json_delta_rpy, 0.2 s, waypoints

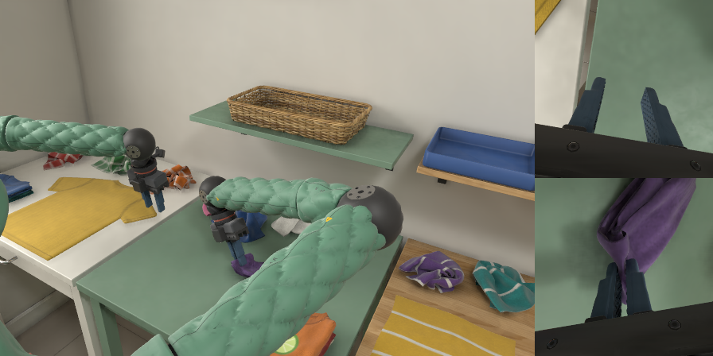R 701 -61 835, -11 -47 -88, -23 -85 48, 7. L 683 232 930, 14 -1 -99, 0 -100 1, 40. Base. Camera -31 -546 1558, 77 43 -46, 50 -87 3

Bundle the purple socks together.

{"right": {"position": {"x": -1.1, "y": 3.8, "z": -2.4}, "rotation": {"roll": -0.5, "pitch": 0.1, "yaw": -0.5}, "grip": 0.06}, "left": {"position": {"x": -0.1, "y": -0.1, "z": 0.1}}}
